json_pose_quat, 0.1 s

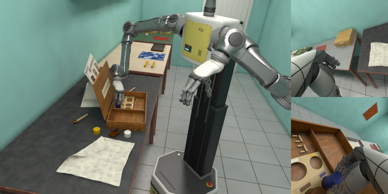R 472 -316 72, 21 4 -98, 14 99 8, 30, tips 15 26 134, 25 72 135, 7 73 135, -11 47 60. L 504 448 485, 0 0 -100, -100 0 0, 104, tips 9 10 133, 25 -112 135, 7 -113 135, -11 -113 131. Base. Camera 1078 996 868, -48 -75 -46, -86 51 6
{"right": {"position": [0.472, -0.316, 0.072], "rotation": [0.105, 0.072, 0.991, 0.030], "gripper": 0.030, "thumb": [0.015, 0.026, 0.134], "index": [0.025, 0.072, 0.135], "middle": [0.007, 0.073, 0.135], "ring": [-0.011, 0.047, 0.060]}, "left": {"position": [0.504, 0.448, 0.485], "rotation": [0.001, 0.707, -0.707, 0.000], "gripper": 0.104, "thumb": [0.009, 0.010, 0.133], "index": [0.025, -0.112, 0.135], "middle": [0.007, -0.113, 0.135], "ring": [-0.011, -0.113, 0.131]}, "base": [0.000, 0.000, 0.000]}

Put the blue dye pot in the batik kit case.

{"right": {"position": [0.471, -0.316, 0.069], "gripper": 0.015, "thumb": [0.016, 0.044, 0.130], "index": [0.025, 0.063, 0.134], "middle": [0.006, 0.065, 0.133], "ring": [-0.011, 0.046, 0.061]}, "left": {"position": [0.504, 0.448, 0.486]}}
